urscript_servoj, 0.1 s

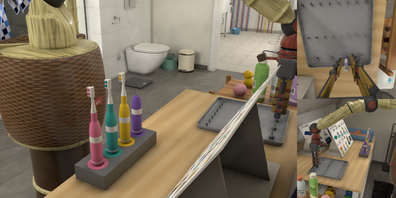R joints -13 56 28 39 0 58 16, 798 173 848, -2 0 -100, 6 100 0, 28. Torso joints 281. Base. Camera 783 -811 1262, -39 84 -39, 91 42 0
servoj([-0.2198, 0.9826, 0.4814, 0.6738, 0.0027, 1.0123, 0.2828])
rq_move(201)
set_torso([0.281])
set_base([0.000, 0.000, 0.0000])

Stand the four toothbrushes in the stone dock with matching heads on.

servoj([-0.2197, 0.9812, 0.4884, 0.6774, 0.0043, 0.9959, 0.2819])
rq_move(255)
